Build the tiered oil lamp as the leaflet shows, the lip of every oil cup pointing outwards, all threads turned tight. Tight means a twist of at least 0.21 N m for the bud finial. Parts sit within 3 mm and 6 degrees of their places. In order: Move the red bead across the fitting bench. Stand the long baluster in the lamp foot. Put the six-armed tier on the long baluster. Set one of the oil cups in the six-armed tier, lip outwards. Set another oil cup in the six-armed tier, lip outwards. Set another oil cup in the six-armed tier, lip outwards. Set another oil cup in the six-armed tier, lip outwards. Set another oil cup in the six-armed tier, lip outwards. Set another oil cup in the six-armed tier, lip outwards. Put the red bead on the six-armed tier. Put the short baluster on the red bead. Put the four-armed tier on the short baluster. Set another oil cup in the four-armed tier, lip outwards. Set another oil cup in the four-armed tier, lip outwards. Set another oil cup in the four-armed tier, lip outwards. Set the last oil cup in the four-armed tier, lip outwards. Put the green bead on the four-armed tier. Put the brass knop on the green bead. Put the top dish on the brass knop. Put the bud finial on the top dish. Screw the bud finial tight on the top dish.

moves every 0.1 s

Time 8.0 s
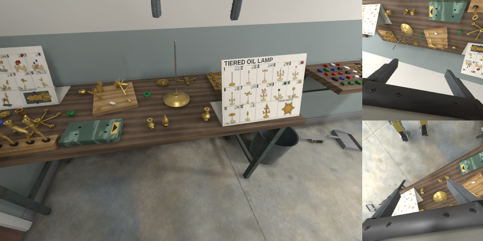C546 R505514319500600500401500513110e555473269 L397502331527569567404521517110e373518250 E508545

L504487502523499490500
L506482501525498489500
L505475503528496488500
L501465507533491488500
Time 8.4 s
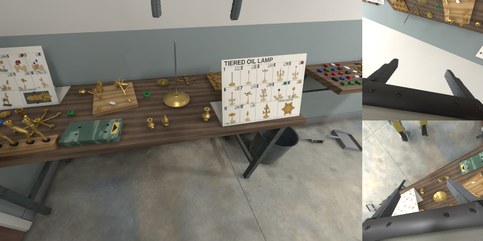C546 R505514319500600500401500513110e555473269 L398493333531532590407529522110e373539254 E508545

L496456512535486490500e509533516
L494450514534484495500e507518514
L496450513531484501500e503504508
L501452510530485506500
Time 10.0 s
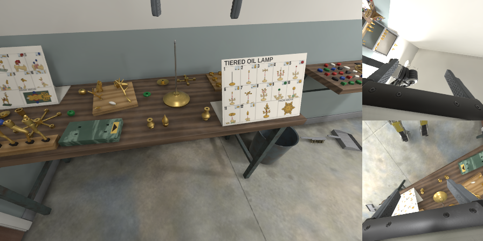C546 R505514319500600500401500513110e555473269 L460485331582474550459411521110e373531253 E508545

L527589491493511538500e498486493
L513591489490510538500e499487493
L500590488488508537500e500487494
L488588486487506536500e499488492
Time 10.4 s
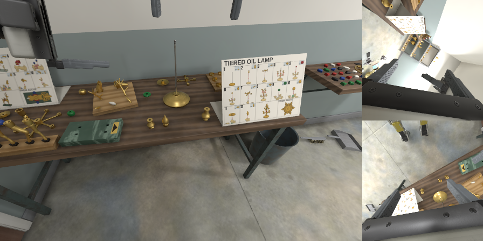C546 R505514319500600500401500513110e555473269 L464525326588530538515409537110e372525251 E508545

L478583484487504534500e501489494
L469574483487502533500e500490493
L463566482487501531500e501491495
L459558482487500529500e501492496
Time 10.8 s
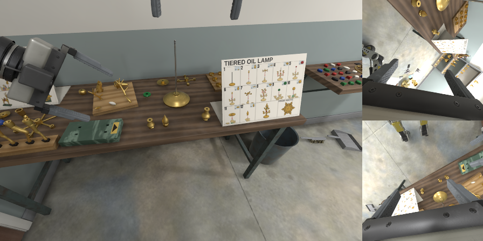C546 R505514319500600500401500513110e555473269 L450556319563573525555435552110e373521247 E508545

L457550481487499528500e500494496
L456541481489498526500e501494496
L457533482490498523500e501494496
L460526484491498521500e501495498
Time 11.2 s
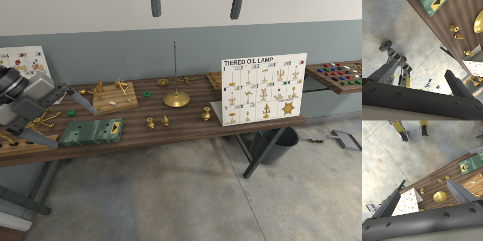C546 R505514319500600500401500513110e555473269 L432573310531594512571468562110e373518245 E508545

L464520485492498519500e501496499
L468515486493497516500e500498497
L472511488495498514500
L477508491496498512500
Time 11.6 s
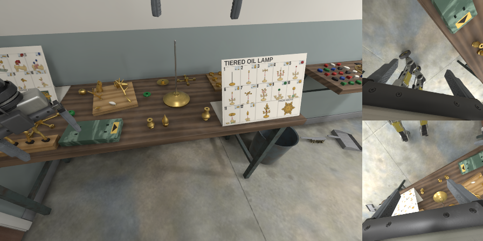C546 R505514319500600500401500513110e555473269 L418579305508600503574492567110e373516244 E508545

L482506493496498509500
L487503495497499506500e500500500
L493502496499500504500e500502500
L498501498500500502500
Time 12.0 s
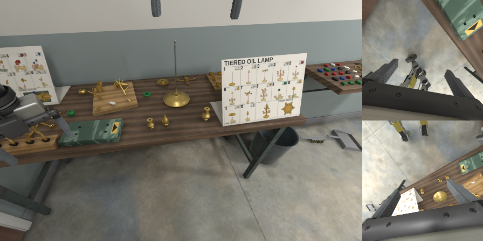C546 R505514319500600500401500513110e555473269 L413581303500600500573500568110e373515244 E508545

hold
hold
B500500502
B500500509
B500500520
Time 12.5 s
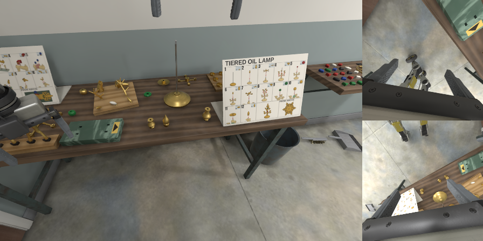C546 R505514319500600500401500513110e555473269 L413581303500600500573500568110e373515244 E508545

R499500500 L499500500 B500500532
B500500543
B500500553
R499500500 L499500499 B500500562
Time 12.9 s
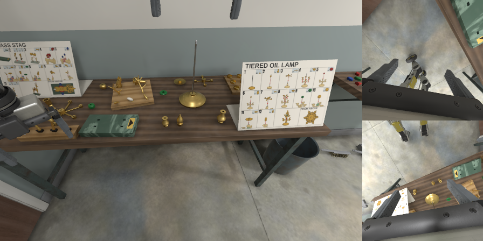C546 R505514319500600500401500513110e555473269 L413581303500600500573500568110e373515243 E508545

B500500568
B500500573
L500500500500499500500 B500500575
B500500577
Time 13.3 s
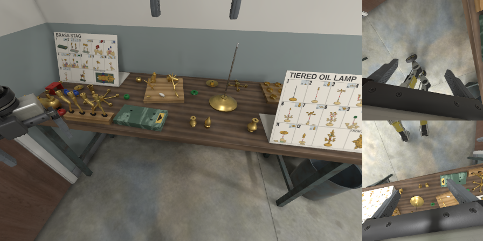C546 R505514319500600500401500513110e555473269 L413581302500600500573500568110e373514243 E508545

B500500576
B500500573
B500500568
B500500562
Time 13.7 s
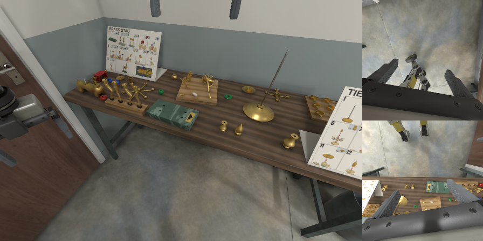C546 R505514319500600500401500513110e555473269 L413581302500600500573500569110e373514243 E508545

B500500553
B500500544
B500500533
R501500500 L501500501 B500500522
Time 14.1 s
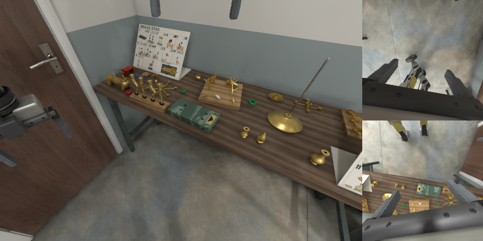C546 R505514319500600500401500513110e555473269 L413581302500600500573500569110e374514243 E508545

B500500510
R501500500 L501500501500501500500 B504500502
B514500499
B526500500
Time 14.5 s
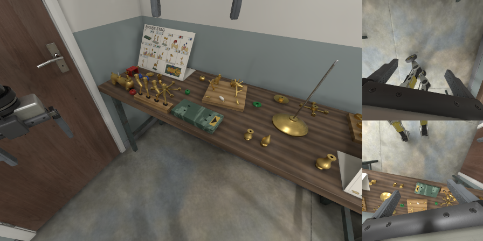C545 R505514319500600501401500513110e555473270 L413581303500600501573500568110e373515244 E508545

B537500500
B546500500
B554500500
B559500500
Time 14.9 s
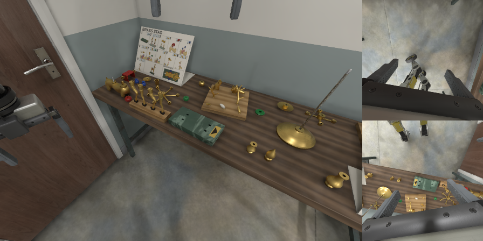C546 R505514319500600500401500513110e555473270 L413581303500600501573500568110e373515244 E508545

B563500500
L500500500 B565500500
B566500500
B563500500
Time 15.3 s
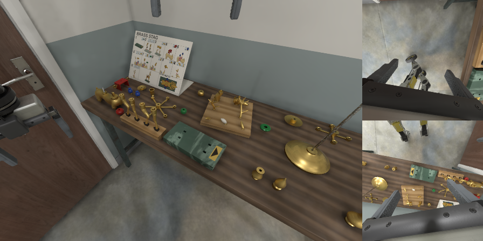C546 R505514319500600500401500513110e555473269 L413581303500600500573500568110e373515243 E508545

B558500500
B552500500
B544500500
B534500500
